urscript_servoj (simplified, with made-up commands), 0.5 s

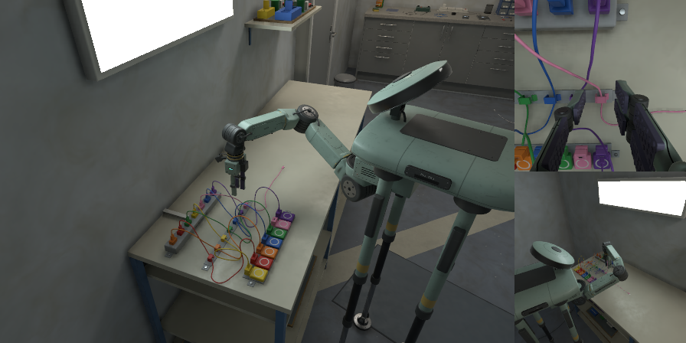R joints 21 113 -79 100 -66 96 67, 624 266 955, 0 0 -100, 27 -96 0, 39. Torso joints 586. Base. Camera -147 1064 1810, 52 -63 -57, -77 -64 -1
servoj([0.3590, 1.9677, -1.3848, 1.7461, -1.1499, 1.6729, 1.1726])
rq_move(173)
set_torso([0.586])
set_base([0.000, 0.000, 0.0000])

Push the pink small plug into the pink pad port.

servoj([0.4398, 1.9506, -1.2955, 1.7619, -1.1406, 1.7522, 0.8887])
